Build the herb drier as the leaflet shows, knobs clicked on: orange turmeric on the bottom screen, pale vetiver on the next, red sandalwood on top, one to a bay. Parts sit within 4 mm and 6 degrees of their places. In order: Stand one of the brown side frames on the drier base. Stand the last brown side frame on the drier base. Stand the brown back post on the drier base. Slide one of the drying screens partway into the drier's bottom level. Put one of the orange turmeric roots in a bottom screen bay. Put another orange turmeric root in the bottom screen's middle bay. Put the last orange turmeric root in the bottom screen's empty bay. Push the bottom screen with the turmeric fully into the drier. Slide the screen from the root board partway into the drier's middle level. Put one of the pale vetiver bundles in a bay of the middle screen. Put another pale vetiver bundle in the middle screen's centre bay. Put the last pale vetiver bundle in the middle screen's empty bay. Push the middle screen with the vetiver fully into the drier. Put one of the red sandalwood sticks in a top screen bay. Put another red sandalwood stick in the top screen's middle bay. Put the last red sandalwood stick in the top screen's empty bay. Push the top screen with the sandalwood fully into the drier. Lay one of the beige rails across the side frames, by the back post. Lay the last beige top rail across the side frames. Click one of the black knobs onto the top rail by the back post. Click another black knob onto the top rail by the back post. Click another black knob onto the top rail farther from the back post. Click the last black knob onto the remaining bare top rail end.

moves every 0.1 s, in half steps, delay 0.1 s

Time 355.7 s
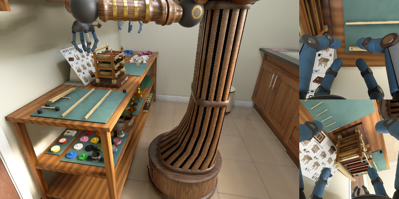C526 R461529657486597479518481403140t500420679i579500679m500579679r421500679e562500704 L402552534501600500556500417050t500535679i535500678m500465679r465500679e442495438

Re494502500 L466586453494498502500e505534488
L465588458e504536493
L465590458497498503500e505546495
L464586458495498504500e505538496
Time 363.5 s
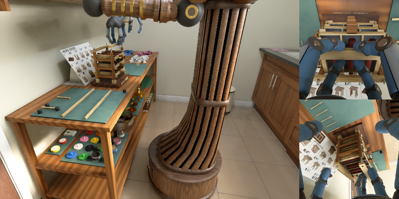C526 R461529657486597479518481403140t500420679i579500679m500579679r421500679e562500704 L443547590500600500556500417032t500525678i526501678m499474678r474498678e438488485

L502512491
L502514493
L503510495
L501508498
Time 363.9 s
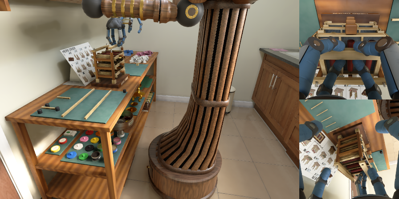C526 R461529658486597479518481403140t500420679i579500679m500579679r421500679e562500704 L443549589500600500556500417032t500525678i526501678m499474678r474498678e438490485

L501508498t499492496i491492495m509510495
Lt499492496
Lt499492496
Lt499492496
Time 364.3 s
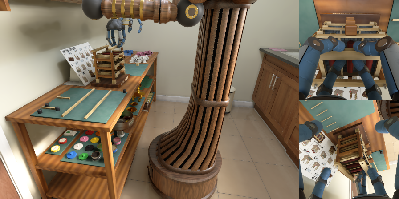C526 R461529658486597479518481403140t500420679i579500679m500579679r421500679e562500704 L443551589500600500556500417032t500525678i526501677m499474678r474498678e438491485

Lt499492496
L503500497t499492496
L503504497498498501500t499492496
L501510498t499492496
L501512498t499492496
L503514495t499492496
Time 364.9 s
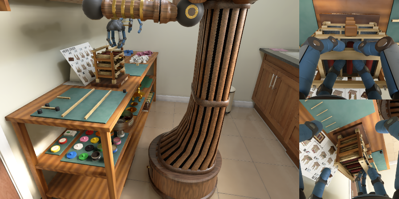C526 R461529658486597479518481403140t500420679i579500679m500579679r421500679e562500704 L443553589500600499557499417032t500525678i526501677m499474678r474498678e438491485

L503514495t499492496
L501512498t499492496
Lt499492496
Lt499492496
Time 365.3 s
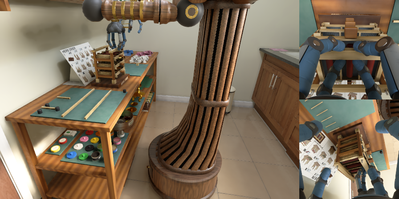C526 R461529657486597479518481403140t500420679i579500679m500579679r421500679e562500704 L443556589500600499556499417032t500525678i526501677m499474678r474498678e438494485

Lt499492496
Lt499492496
Lt499494497i494496497m504507497r509504496
Lt500498499i498498499m502502499r503502499
Lt500501500i501500500m500499500r499500500
Lt500502500i501500500m500499500r499501500
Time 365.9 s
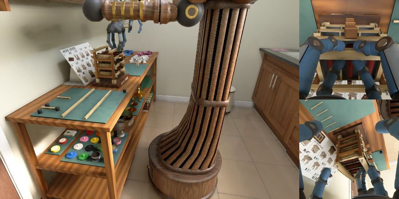C526 R461529658486597479518481403140t500420679i579500679m500579679r421500679e562500704 L443556589500600499556499417032t500526678i526501677m498473678r474497678e438494485

Lt500502500i502499500m501498500r498501500
Lt500502500i503499500m501498500r498501500
Lt500503500i504499500m501497500r497501500
Lm501497500r497501500
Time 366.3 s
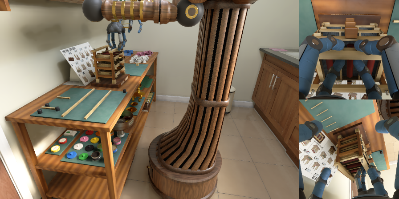C526 R461529658486597479518481403140t500420679i579500679m500579679r421500679e562500704 L443556589500600499556499417039t500529678i529501677m498471678r470497679e438494485

Li501500500m500498500
Lt500502500m501499500r498501500
Li501499501r499501500
Lm501499501r499502500
L503494497i502499501
L503482497
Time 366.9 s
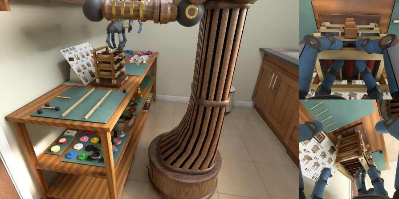C526 R461529658486597479518481403140t500420679i579500679m500579679r421500679e562500704 L443556589500600499556499417044t500532678i532500678m500468678r468499679e438494485

L500466494e501478504
L498450478e500466485
L494444456e499472465
L487462425e497490437
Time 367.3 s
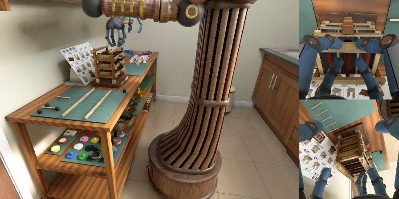C526 R461529658486597478518481403140t500420679i579500679m500579679r421500679e562500704 L442548586500600499556500417045t500532678i532500678m500468679r468500679e438489483

L483486401e497504416
L480498391e502506402
L480502391e507506405
L483504393e512508408
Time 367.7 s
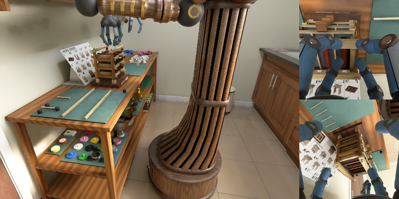C526 R461529657486597478518481403140t500420679i579500679m500579679r421500679e562500704 L438544564499600500556500417045t500532678i532500678m500468679r468500679e438488464

L490508395
L504526401
L519546412
L538566435e517538441
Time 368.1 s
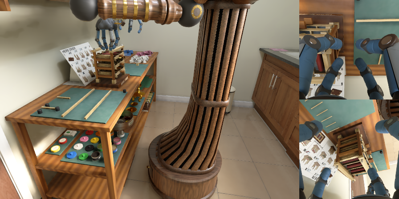C526 R461529658486597478518481403140t500420679i579500679m500579679r421500679e562500704 L437549543500600500556500417045t500532678i532500678m500468679r468500679e441491442

L555578458e514540461
L561582473498502501500t500501500
L563584479
L565584480
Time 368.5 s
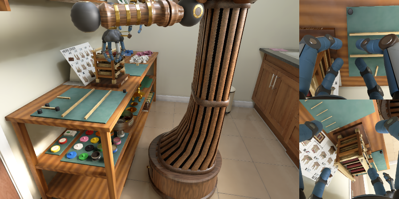C526 R461529658486597478518481403140t500420679i579500679m500579679r421500679e562500704 L448566534499600500556500417045t500532678i532500678m500468679r468500679e445501431

L565584480e510550485
L563584480502502499500e513550486
L561582481e514552490
L552580484e514552492
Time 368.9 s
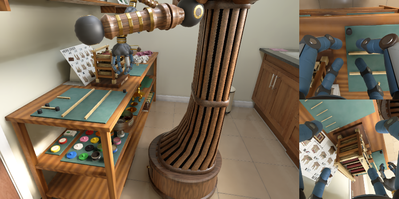C526 R461529657486597479518481403140t500420679i579500679m500579679r421500679e562500704 L462586530499600500555500417046t500533678i532500678m500468679r468500679e448513427

L540576487e513548496
L523560494
L509542495
L503520497
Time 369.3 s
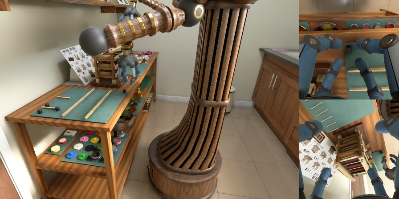C526 R461529658486597478518481403140t500420679i579500679m500579679r421500679e562500704 L469601528499600500555500416046t500533678i533500678m500468679r468500679e450523426

hold
hold
L492504500t500498500i498500500m500503500r502500500
L480514503t500496500i496500500m500505500r505500500
